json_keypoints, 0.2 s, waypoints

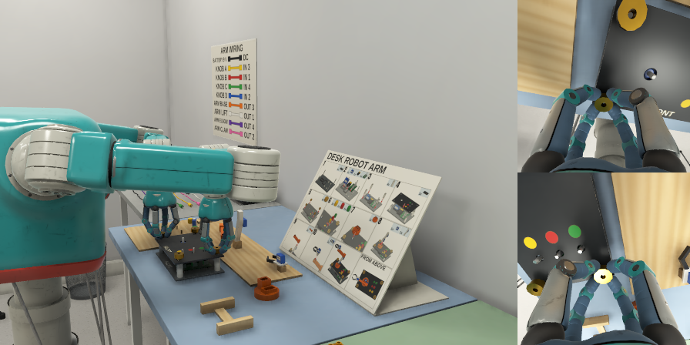R 391 -74 58, 0 0 -100, 51 -86 0, 17, tips 0 -16 122, 15 0 122, 0 15 122, -16 0 122. L 302 100 57, 0 0 -100, 85 -53 0, 16, tips 0 14 123, 14 0 123, 0 -15 123, -15 0 123. Base. Camera 5 -1112 450, 42 89 -19, 90 -43 -1
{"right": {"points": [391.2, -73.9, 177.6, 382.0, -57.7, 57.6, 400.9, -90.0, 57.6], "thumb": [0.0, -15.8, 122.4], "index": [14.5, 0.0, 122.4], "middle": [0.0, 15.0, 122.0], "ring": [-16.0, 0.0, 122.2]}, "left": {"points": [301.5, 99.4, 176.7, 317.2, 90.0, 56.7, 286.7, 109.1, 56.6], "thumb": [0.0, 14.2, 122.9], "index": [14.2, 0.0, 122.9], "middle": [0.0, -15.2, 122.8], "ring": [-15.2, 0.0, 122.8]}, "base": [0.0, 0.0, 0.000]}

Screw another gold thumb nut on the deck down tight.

{"right": {"points": [391.1, -73.8, 178.2, 390.8, -62.6, 58.2, 391.8, -85.3, 58.2], "thumb": [0.0, -8.5, 118.9], "index": [2.2, 0.0, 115.9], "middle": [0.0, 4.4, 116.9], "ring": [-4.8, 0.0, 116.8]}, "left": {"points": [301.3, 100.7, 176.2, 307.0, 91.4, 56.3, 296.4, 109.7, 56.2], "thumb": [0.0, 4.1, 117.8], "index": [0.0, 0.0, 115.8], "middle": [0.0, -1.2, 115.8], "ring": [-0.3, 0.0, 114.9]}}
